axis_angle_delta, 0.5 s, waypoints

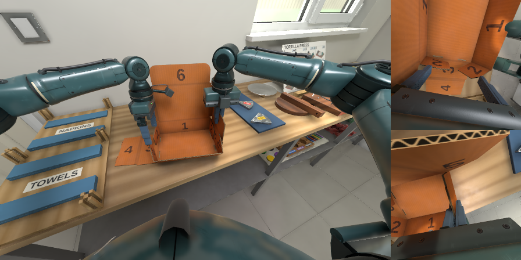R 488 -135 116, 0 -1 -100, 3 -100 1, 3. L 474 114 94, -18 -1 -98, -98 -1 18, 110. Base. Camera 111 -9 417, 74 -8 -67, -11 -99 0

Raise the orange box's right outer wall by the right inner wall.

right position: 0.0 0.1 -0.7; rotation: 0.96 -0.22 -0.19 0.7; gripper: 0.4
left position: -0.8 0.1 -1.8; rotation: -0.01 -1.00 -0.05 5.9; gripper: 7.8
base: 0.0 0.0 0.0
